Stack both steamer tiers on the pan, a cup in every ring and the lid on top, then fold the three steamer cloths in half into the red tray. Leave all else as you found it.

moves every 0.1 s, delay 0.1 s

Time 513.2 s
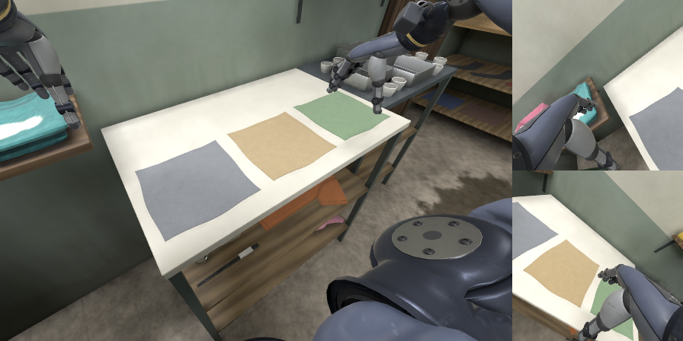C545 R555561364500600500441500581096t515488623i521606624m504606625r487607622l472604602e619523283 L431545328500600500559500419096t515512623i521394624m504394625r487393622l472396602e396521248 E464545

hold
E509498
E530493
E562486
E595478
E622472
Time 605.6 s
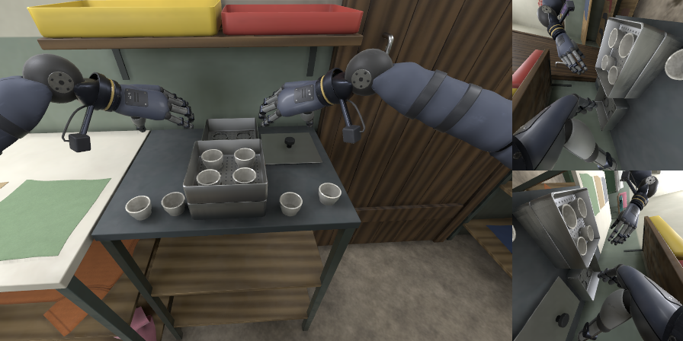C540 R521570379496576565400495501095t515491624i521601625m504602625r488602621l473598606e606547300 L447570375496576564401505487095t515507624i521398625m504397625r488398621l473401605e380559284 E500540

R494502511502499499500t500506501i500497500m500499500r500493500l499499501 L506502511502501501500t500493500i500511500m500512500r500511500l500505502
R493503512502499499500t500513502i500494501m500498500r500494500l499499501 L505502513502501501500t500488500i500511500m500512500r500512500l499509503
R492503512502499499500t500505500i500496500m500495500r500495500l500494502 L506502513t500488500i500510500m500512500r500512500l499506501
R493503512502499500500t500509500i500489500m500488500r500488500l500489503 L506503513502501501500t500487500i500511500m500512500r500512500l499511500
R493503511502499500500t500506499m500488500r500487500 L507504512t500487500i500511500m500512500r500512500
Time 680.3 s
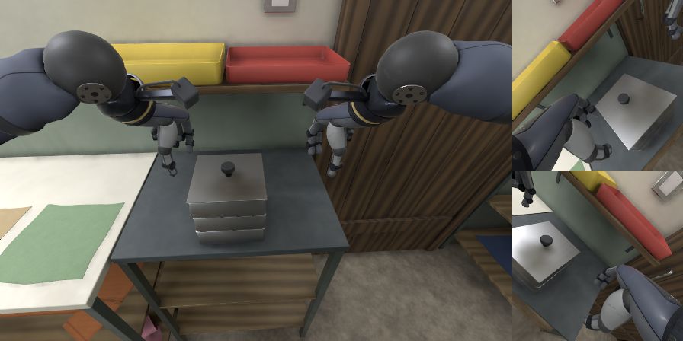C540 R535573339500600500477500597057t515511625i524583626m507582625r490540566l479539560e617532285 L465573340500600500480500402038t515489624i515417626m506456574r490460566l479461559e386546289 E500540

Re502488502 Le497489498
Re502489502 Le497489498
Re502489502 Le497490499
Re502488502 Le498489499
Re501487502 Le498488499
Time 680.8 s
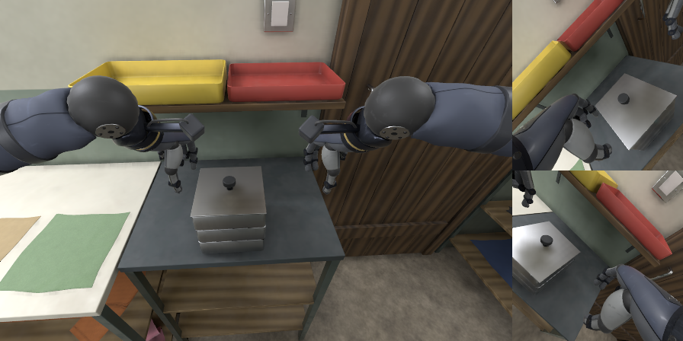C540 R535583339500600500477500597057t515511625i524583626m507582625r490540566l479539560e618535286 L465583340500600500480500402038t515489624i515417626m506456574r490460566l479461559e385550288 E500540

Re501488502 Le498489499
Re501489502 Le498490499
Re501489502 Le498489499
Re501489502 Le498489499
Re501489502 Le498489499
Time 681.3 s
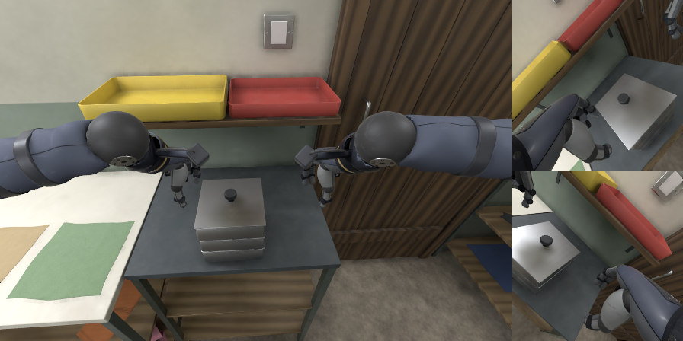C540 R535593339500600500477500597057t515511625i524583626m507582625r490540566l479539560e618539288 L465594340500600500480500402038t515489624i515417626m506456574r490460566l479461559e384554288 E500540

Re500490502 Le498489500
Re500491502 Le499491499
Re500492502 Le499492499
Re500492502 Le500492499
Re500492502 Le500492499
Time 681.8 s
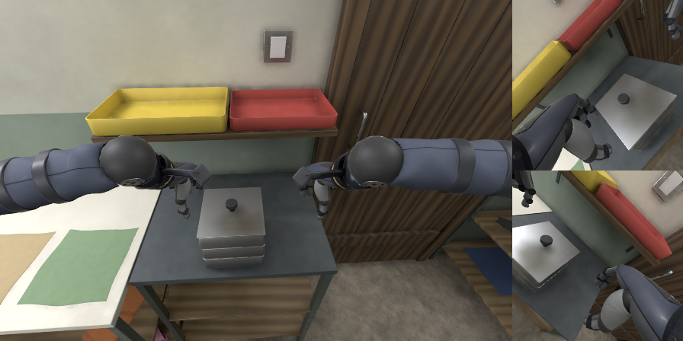C540 R535603339500600500477500597057t515511625i524583626m507582625r490540566l479539560e618544289 L465603340500600500480500402038t515489624i515417626m506456574r490460566l479461559e384559288 E500540

Re500491502 Le500491499
Re500491502 Le500490499
Re500490502 Le500490499
Re499490502 L500499500e501490499
Re499491502 Le500490499
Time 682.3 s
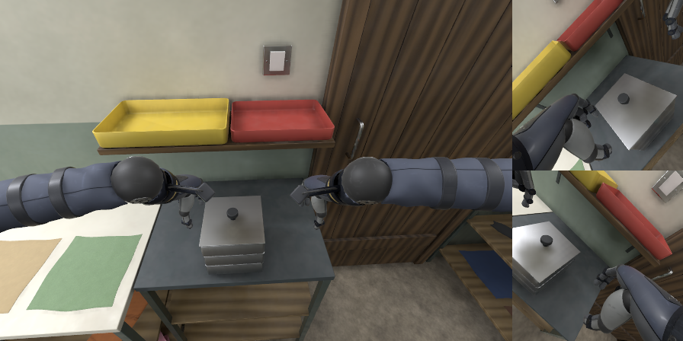C540 R535612339500600500477500597057t515511625i524583626m507582625r490540566l479539560e617548290 L465612340500600500480500402038t515489624i515417626m506456574r490460566l479461559e384563287 E500540

Re499493502 Le500492499
R500499500e500494501 Le500494499
Re500495501 Le500495500
Re500496501 Le500496500
hold
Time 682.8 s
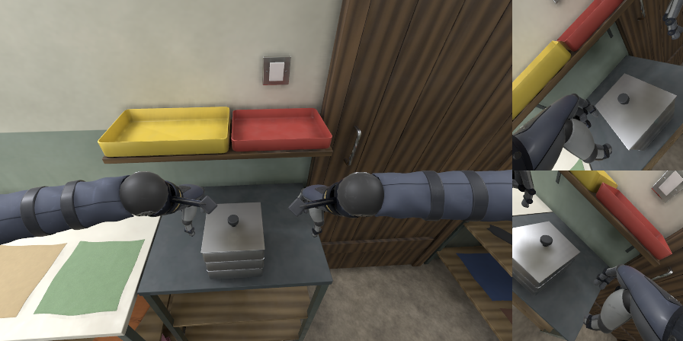C540 R535618339500600500477500597057t515511625i524583626m507582625r490540566l479539560e617551291 L465619340500600500480500402038t515489624i515417626m506456574r490460566l479461559e384566287 E500540

Re500498500 Le501496500
R500499499 L500499500
hold
hold
hold
hold
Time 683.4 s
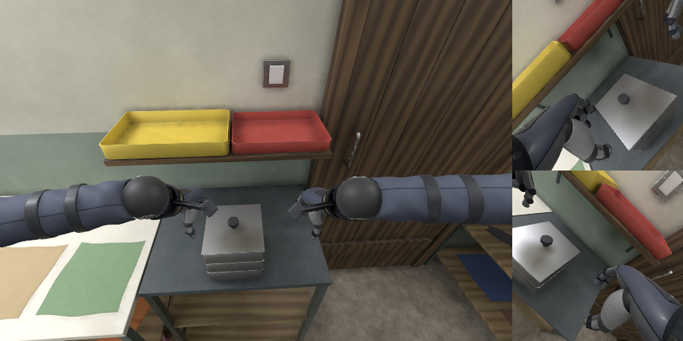C540 R535620339500600500477500597057t515511625i524583626m507582625r490540566l479539560e617552291 L465620340500600500480500402038t515489624i515417626m506456574r490460566l479461559e384566287 E500540

B500500504
B500500510
B500500517
B500500523
B500500530
R499500500 L499500499 B500500536
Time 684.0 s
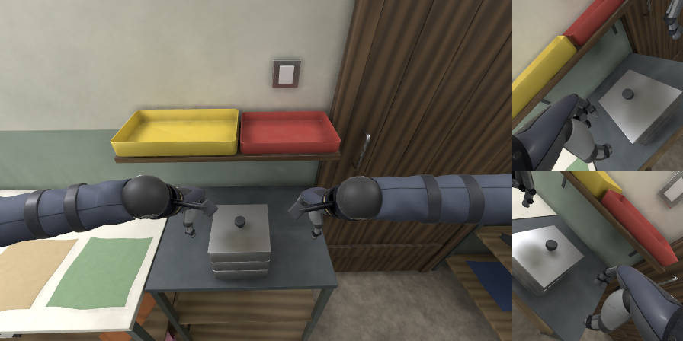C540 R535620339500600500477500597057t515511625i524583626m507582625r490540566l479539560e617552291 L465620340500600500480500402038t515489624i515417626m506456574r490460566l479461559e384566287 E500540

L499500499 B500500542
R499500500 B500500547
L499500500 B500500553
B500500558
R499499500 B500500562
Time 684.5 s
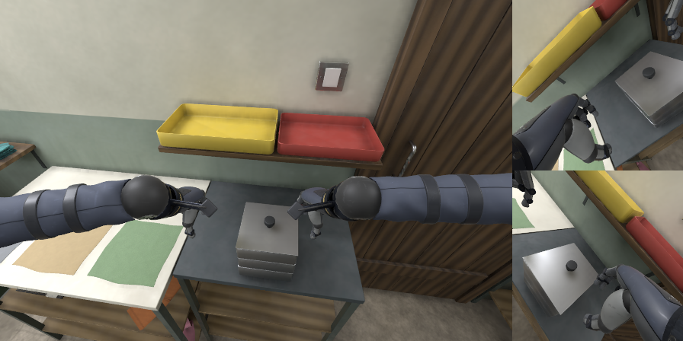C540 R535620339500600500477500597057t515511625i524583626m507582625r490540566l479539560e615552294 L465620340500600500480500402038t515489624i515417626m506456574r490460566l479461559e382566284 E500540

B500500566
B500500570
B500500574
L499499499 B500500576
R499500500500499500500 B500500579
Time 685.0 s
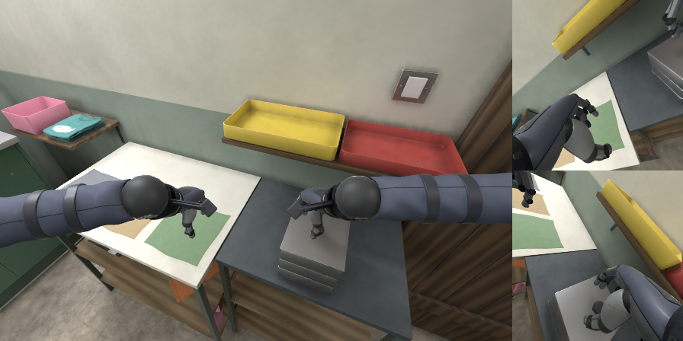C540 R535620339500600500477500597057t515511625i524583626m507582625r490540566l479539560e614552295 L465620340500600500480500402038t515489624i515417626m506456574r490460566l479461559e381566283 E500540

B500500581
R500500499 B500500582
B500500583
B500500584
B500500584
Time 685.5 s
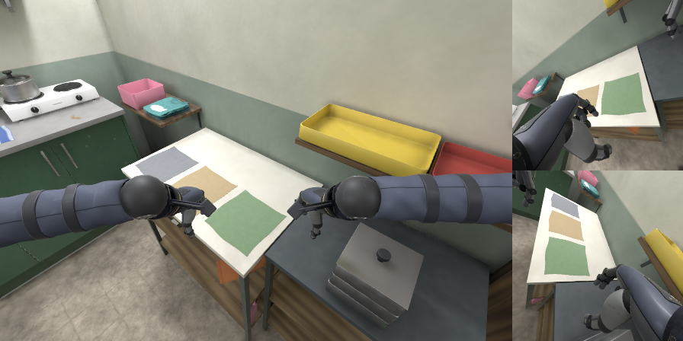C540 R535620339500600500476500597057t515511625i524583626m507582625r490540566l479539560e614552295 L465620340500600500480500402038t515489624i515417626m506456574r490460566l479461559e381566283 E500540

B500500582
B500500581
B500500580
B500500578
B500500574
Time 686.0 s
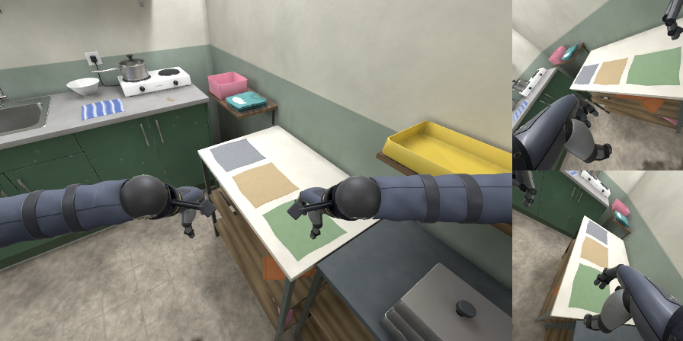C540 R535620339500600500476500597057t515511625i524583626m507582625r490540566l479539560e614552295 L465620340500600500480500402038t515489624i515417626m506456574r490460566l479461559e381566283 E500540

B500500571
B500500568
L501500500 B500500563
B500500558
B500500554
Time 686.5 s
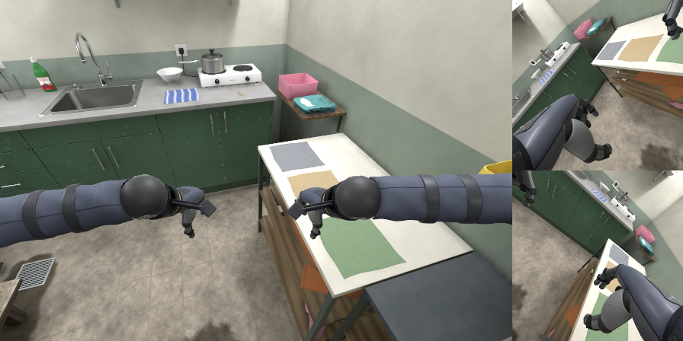C540 R535620339500600500476500597057t515511625i524583626m507582625r490540566l479539560e615552294 L465620340500600500480500402038t515489624i515417626m506456574r490460566l479461559e382566284 E500540

B500500549
R501499500 B500500543
B500500537
R501500499 B500500531
R501500499500501500500 L501500500 B500500525
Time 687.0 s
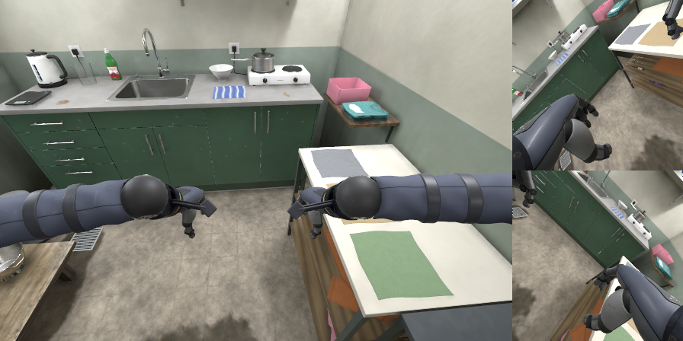C540 R535620339500600500476500597057t515511625i524583626m507582625r490540566l479539560e617552291 L465620340500600500480500402038t515489624i515417626m506456574r490460566l479461559e384566287 E500540

B500500518
R501500500 L502500500 B500500511
B500500505
B503500501
B510500500
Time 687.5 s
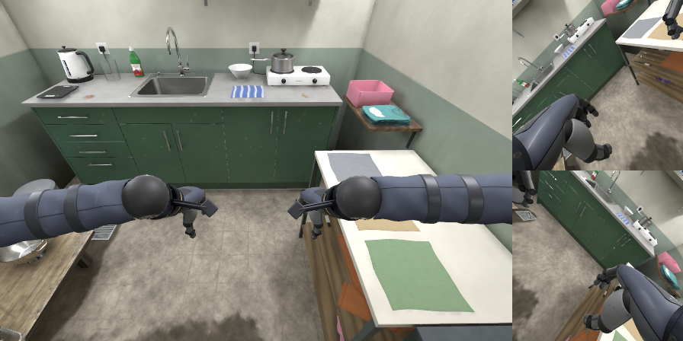C540 R535620339500600500477500597057t515511625i524583626m507582625r490540566l479539560e617552292 L465620340500600500480500402038t515489624i515417626m506456574r490460566l479461559e384566288 E500540

B519500500
B528500500
B536500499
B543500499
B549500500
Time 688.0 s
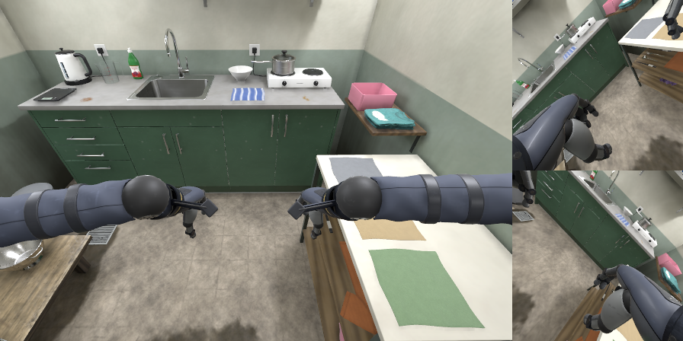C540 R535620339500600500477500597057t515511625i524583626m507582625r490540566l479539560e617552294 L465620340500600500480500402038t515489624i515417626m506456574r490460566l479461559e384566290 E500540

B555500500
B560500500
B564500500
B567500500
B568500499
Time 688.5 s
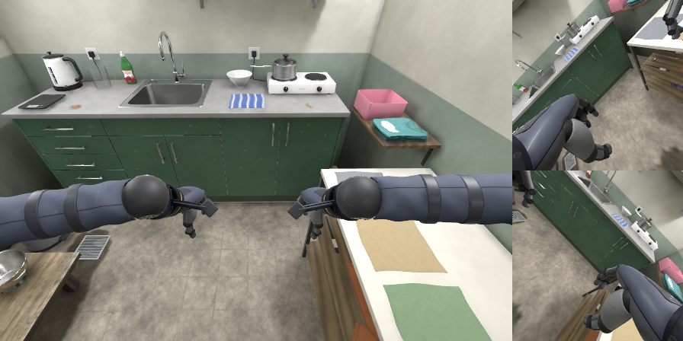C540 R535620339500600500477500597057t515511625i524583626m507582625r490540566l479539560e617552295 L465620340500600500480500402038t515489624i515417626m506456574r490460566l479461559e384566291 E500540

B568500499
B568500500
B567500500
B564500500
B560500500
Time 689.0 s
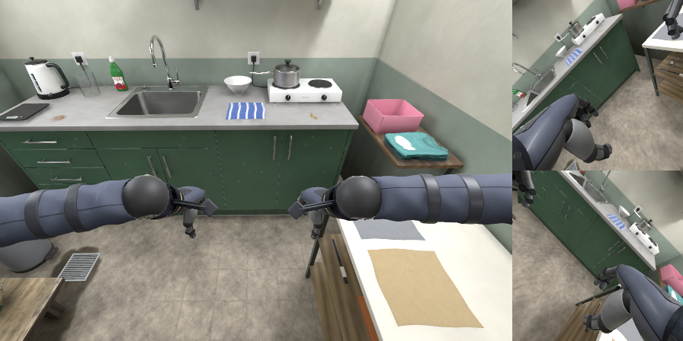C540 R535620339500600500477500597057t515511625i524583626m507582625r490540566l479539560e617552291 L465620340500600500480500402038t515489624i515417626m506456574r490460566l479461559e384566287 E500540

B556500500
B550500500
B543500500
B536500500
B528500500
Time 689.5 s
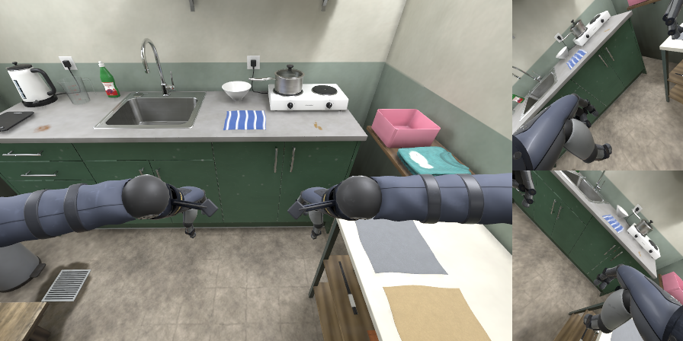C540 R535620339500600500477500597057t515511625i524583626m507582625r490540566l479539560e617552292 L465620340500600500480500402038t515489624i515417626m506456574r490460566l479461559e384566288 E500540

B519500500
B511500500
B504500499
B500500495
B499500489
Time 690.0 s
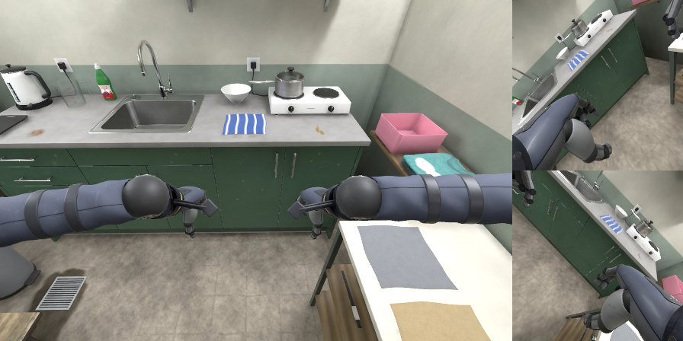C540 R535620339500600500477500597057t515511625i524583626m507582625r490540566l479539560e617552291 L465620340500600500480500402038t515489624i515417626m506456574r490460566l479461559e384566287 E500540

B500500482
B500500476
R502501501 B500500469
L501500500 B500500464
L501499499 B500500458
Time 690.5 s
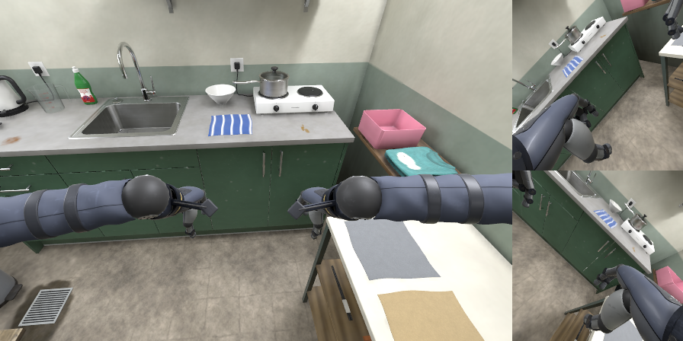C540 R536620339500600500477500597057t515511625i524583626m507582625r490540566l479539560e618552289 L465620340500600500480500402038t515489624i515417626m506456574r490460566l479461559e385566289 E500540

B500500453
B500500448
R501500500 L501500501 B500500443
B500500438
B500500434
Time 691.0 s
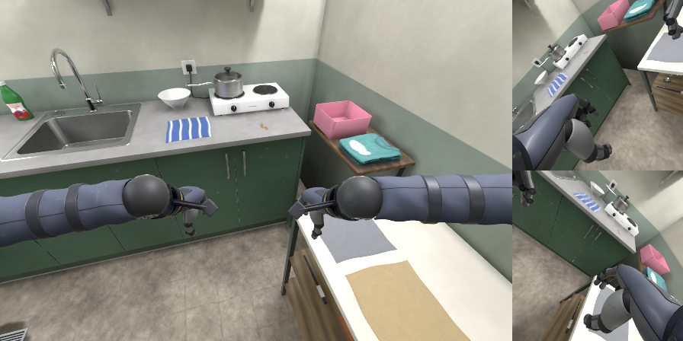C540 R536620339500600500477500597057t515511625i524583626m507582625r490540566l479539560e617552291 L466620340500600500480500402038t515489624i515417626m506456574r490460566l479461559e384566287 E500540

B500500430
B500500427
B500500424
B500500422
B500500420
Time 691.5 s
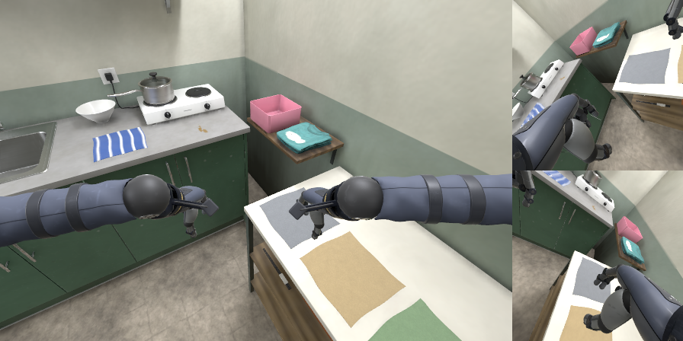C540 R536620339500600500477500597057t515511625i524583626m507582625r490540566l479539560e617552291 L466620340500600500480500402038t515489624i515417626m506456574r490460566l479461559e384566287 E500540

L501499499 B500500418
B500500417
B500500416
B500500416
B500500416
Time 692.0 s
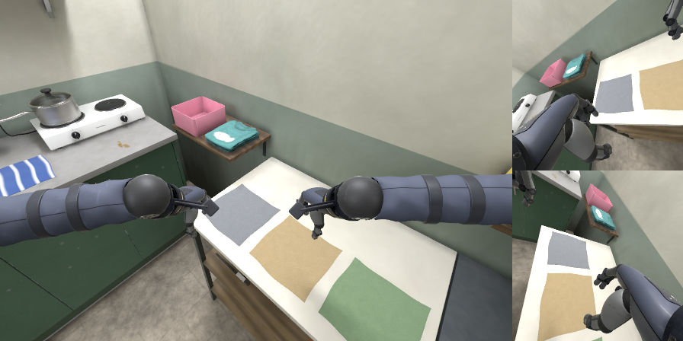C540 R536620339500600500477500597057t515511625i524583626m507582625r490540566l479539560e620552287 L466620340500600500480500402038t515489624i515417626m506456574r490460566l479461559e387566291 E500540

B500500418
B500500419
B500500421
B500500423
B500500426
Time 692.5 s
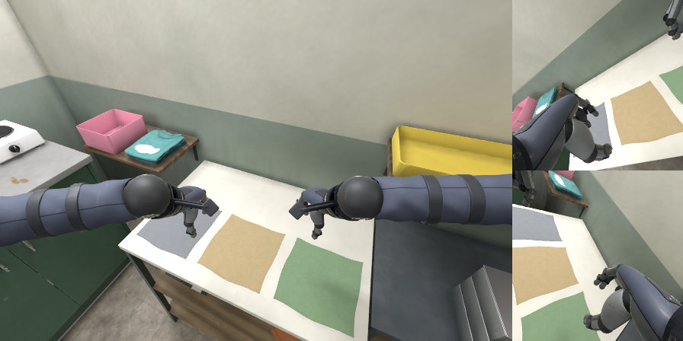C540 R536620339500600500477500597057t515511625i524583626m507582625r490540566l479539560e619552287 L466620340500600500480500402038t515489624i515417626m506456574r490460566l479461559e386566291 E500540

B500500430
B500500434
B500500438
B500500442
L499500500 B500500447
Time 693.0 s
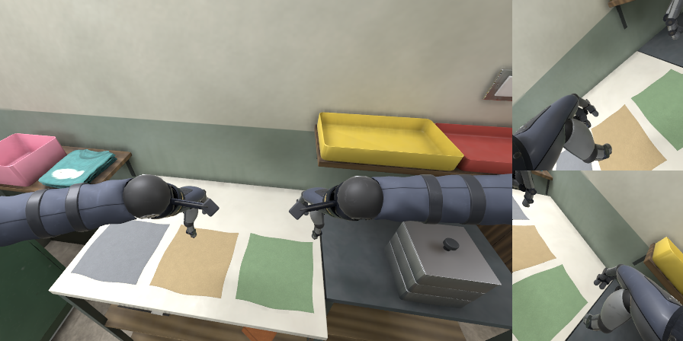C540 R536620339500600500477500597057t515511625i524583626m507582625r490540566l479539560e619552288 L466620340500600500480500402038t515489624i515417626m506456574r490460566l479461559e386566290 E500540

B500500452
B500500458
L499500499 B500500463
B500500469
R499500500 B500500475
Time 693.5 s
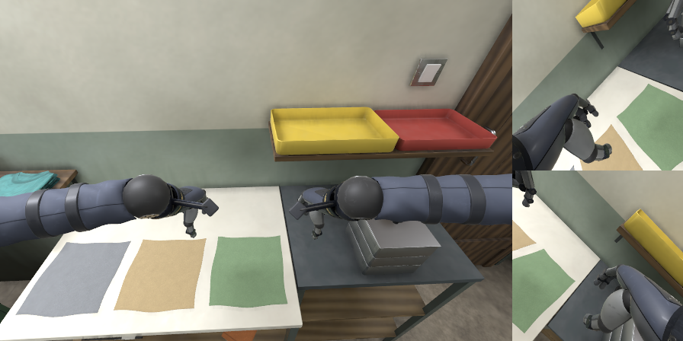C540 R536620339500600500477500597057t515511625i524583626m507582625r490540566l479539560e617552291 L465620340500600500480500402038t515489624i515417626m506456574r490460566l479461559e384566287 E500540

B500500482
R498500500 L499500500 B500500488
hold
hold
hold
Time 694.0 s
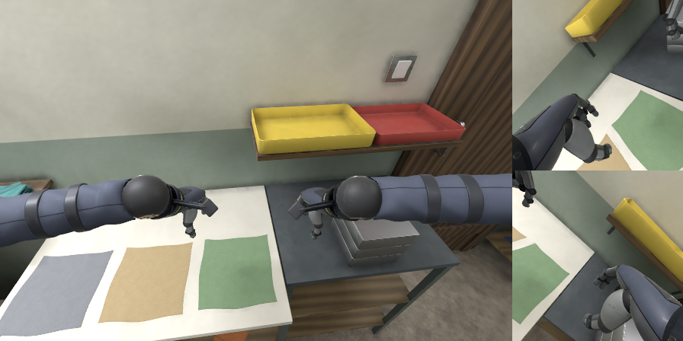C540 R535620339500600500477500597057t515511625i524583626m507582625r490540566l479539560e617552291 L465620340500600500480500402038t515489624i515417626m506456574r490460566l479461559e384566287 E500540

hold
hold
hold
Lt500501500i500498500m500500502
Lt500507501i502492501m499498516
Lt500515500i505484500m499482538
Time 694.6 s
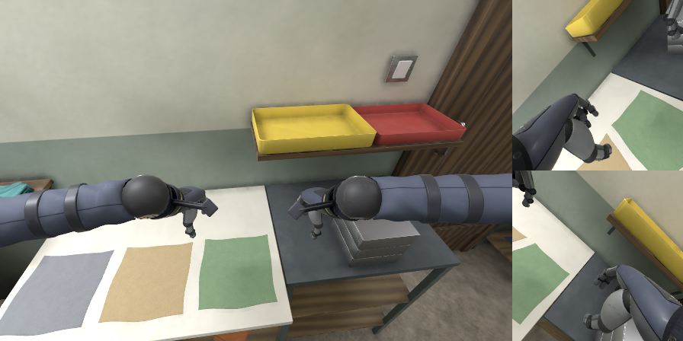C540 R535620339500600500477500597057t515511625i524583626m507582625r490540566l479539560e617552291 L465620340500600500480500402041t515491625i515414626m506457578r490460566l479461559e384566287 E500540

Lt500520499i507484499m500451547
Lt500516498i506486498m501442534
Li504492498m501459513
Lm501479501
Lm500491500
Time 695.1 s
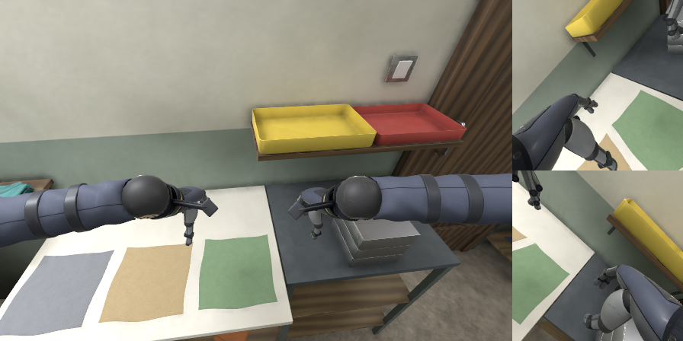C540 R535620339500600500477500597057t515511625i524583626m507582625r490540566l479539560e617552291 L465620340500600500480500402096t515512623i523398625m506397625r490460566l479461559e384566287 E500540

Lt500499500i501500500m500497500
R497502500 L499502499t500497501m500502500
R493506501500499501500t500501500i500499500 L497506499500499499500m500501500
R488511503 L496511499500498499500t500494501i500502499m500505500
R485514504500499502500m500499500 L494515498500497498500t500493500i500503499m500507500
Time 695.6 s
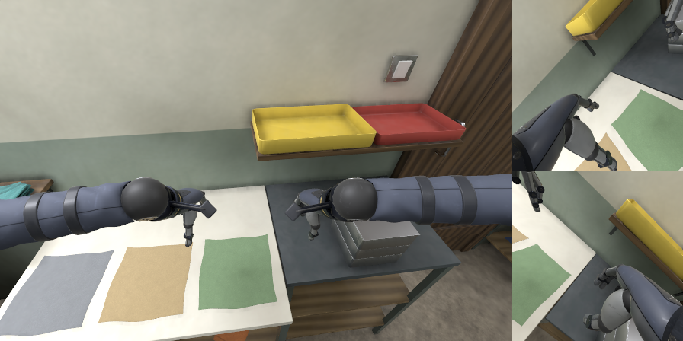C540 R532622340499600500476500597056t515511625i524582626m507582625r490540566l479539560e615554294 L464622340501600500481500402095t515508624i524399626m506397625r490460566l479461559e383568286 E500540

R482517504500499502500t500504500i500499500m500498500l500500499 L493517498500497498500t500495500i500509499m500511500
R481519504500499502500t500501500m500499500l500501500 L494519497500497498500t500494500i500505500m500506500
R482521504500499502500 L495520498501497498500t500494500i500506500m500505500
R483522504500498502500i500499500 L495522498501497498500t500493500i500506500m500507500
R483522503m500499500l501500500e485513510 L496523498500498498500t500489500i500510500m500511500
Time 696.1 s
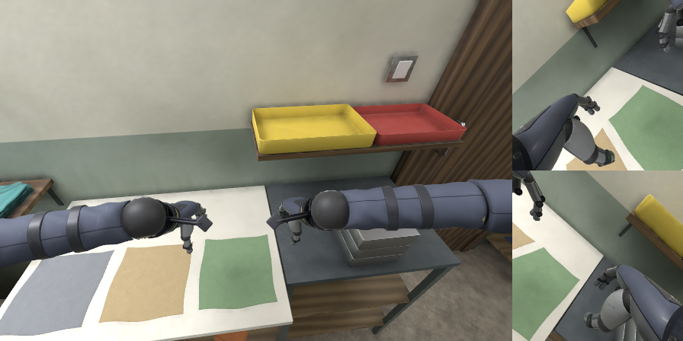C540 R522633342495600499473500596054t515513625i524581626m507581625r490540566l478540560e607562300 L461633338505600501487501401074t515498624i524409625m506408625r490460566l479461559e381573282 E500540

R484523503501499502500e485513509 L497524498500498499500t500495500i500502500m500503500
R486525502 L497524498500498499500t500499500i500501500m500501500
R489525502500499501500t500501500 L498525499500498499500t500496500i500505500m500505500
R491526501 L499526500i500505500m500505500e503509500
R492527500 L501527499i500505500m500505500
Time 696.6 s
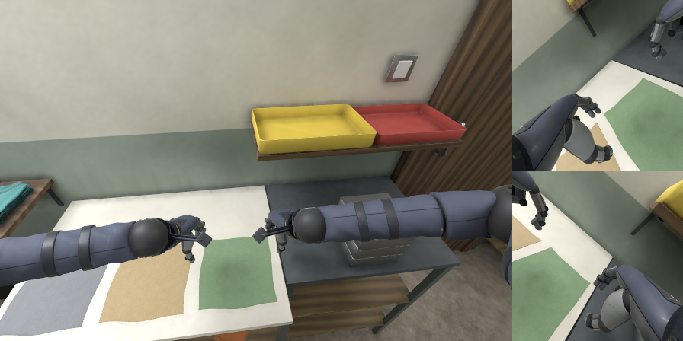C540 R514649343493600499472499596052t515513625i524581626m507580625r490540566l479539560e600571303 L460649338507600500490501400057t515489624i524418625m506418625r490460566l479461559e382579281 E500540

R493527499 L501527499i500501500m500501500
R494527499 L501528500t500494500i500503500m500503500r500500499l500500499
R495528499e491517500 L502528500t499500500i500501500m501500500r500501500l500500501
R496528499e491516500 L504527500t500496500i500503500m500503500r500500499l500500499
R497527499e491517499 L504526500t500501500i500499500m500499500r500500501l500500501
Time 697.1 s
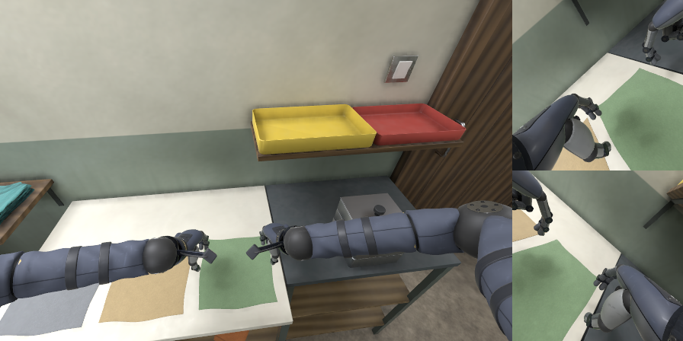C540 R512664343494600499472499596052t515513625i524581626m507580625r490540566l479539560e594580304 L462664338507600500490501401050t515486624i524421625m506420625r490460565l479461559e386587281 E500540

R497526499e492517498 L505526500i500499500
R498522499e493514498 L504523501i500499500m500499500
R499519500e495512497 L504519501
R499514500e496509498 L503514500
R500510500e498507498 L503510500
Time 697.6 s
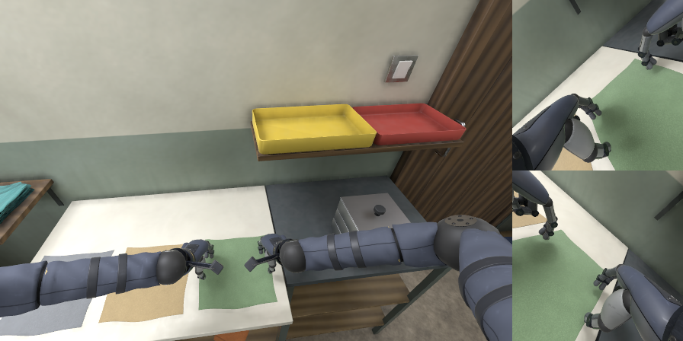C540 R511674342493600499472499596052t515513625i524581626m507580625r490540566l479539560e590588303 L463674338507600500490501400052t515487624i524420625m506419625r490460566l479461560e390593282 E500540

R500505500e499504499 L502506500
R500502500e499501500
hold
hold
R499501499 L498501500
R498503499 L497503500
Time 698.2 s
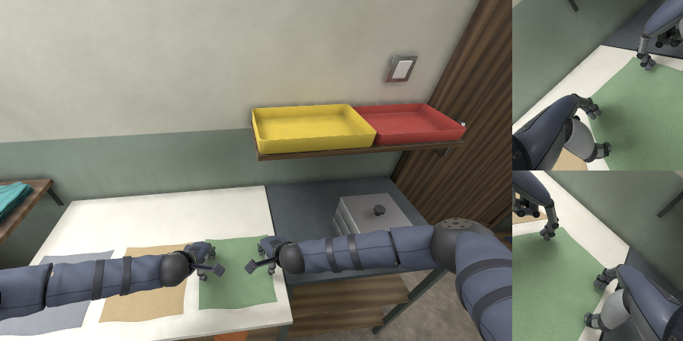C540 R511676343493600499472499596052t515513625i524581626m507580625r490540566l479539560e590589302 L464676338507600501490501401052t515487624i524420625m506419625r490460566l479461560e391594282 E500540

R498505500 L498505499
R498505500 L499505499
R499505500 L500505500
R500504500 L500504500
hold
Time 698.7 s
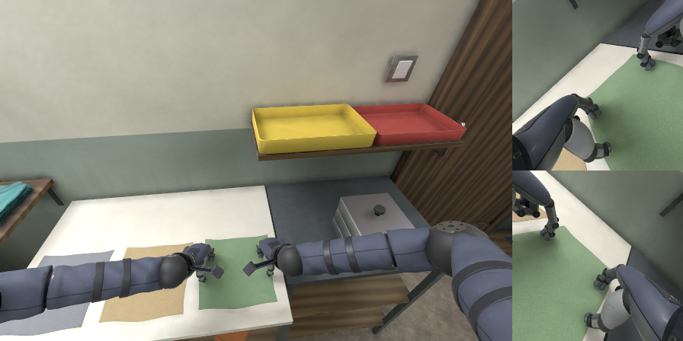C540 R510678343493600500472499596052t515513625i524581626m507580625r490540566l479539560e589591302 L463678338507600501490501401052t515487624i524420625m506420625r490460566l479461560e391595282 E500540

L500503500
hold
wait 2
Rt501508499i500496499m500496499r500500499l500500499 Lt501491500i500504500m500504500r500500499l500500499
Rt501517498i500492499m500492499r500500497l500500497 Lt501484498i500508499m500507499r500500497l500500497
Rt502523496i499489499m499489498 Lt502478496i499511499m500510498l501500497
